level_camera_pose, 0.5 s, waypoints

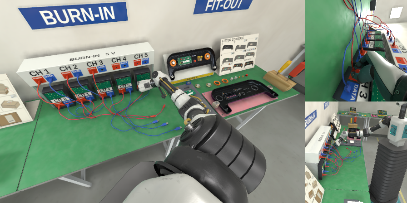R -75 641 670, -32 69 65, -90 0 -44, 1, tips 16 35 124, 16 56 126, 6 45 63, -10 43 56, -22 41 51. Base. Head -49 49. Camera 688, 1 76 65, 100 -2 0
R481660418468569565410500456001t500500500i500500500m500500500r500500500l500500500 B500500500 E500500

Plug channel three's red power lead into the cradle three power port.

R481660420466568565412500453000t502526489i505473487r500500499l501499501
